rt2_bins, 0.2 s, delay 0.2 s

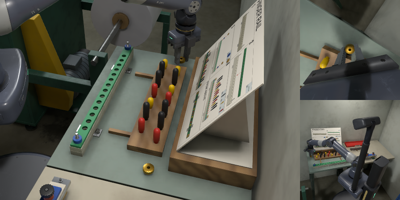R 698 174 27, 1 0 -100, 92 39 0, 28. Base. Camera 389 -804 745, 15 72 -67, 99 -16 4

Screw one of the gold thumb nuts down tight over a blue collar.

0 107 135 135 128 128 154 221 128 128 128
